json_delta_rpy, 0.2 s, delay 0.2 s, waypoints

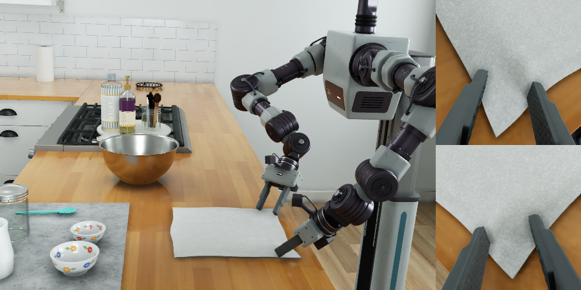R 367 226 922, 46 53 -71, 75 -66 0, 45. L 370 463 922, 51 -48 -72, -68 -73 0, 45. Camera 681 1612 1510, -11 -96 -27, -99 10 5

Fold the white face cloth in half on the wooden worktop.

{"right": {"position": {"x": -2.6, "y": 4.8, "z": -3.7}, "rotation": {"roll": -0.2, "pitch": -0.1, "yaw": 0.1}, "grip": 0.33}, "left": {"position": {"x": -2.0, "y": -4.8, "z": -5.0}, "rotation": {"roll": 0.3, "pitch": 0.2, "yaw": 0.2}, "grip": 0.33}}
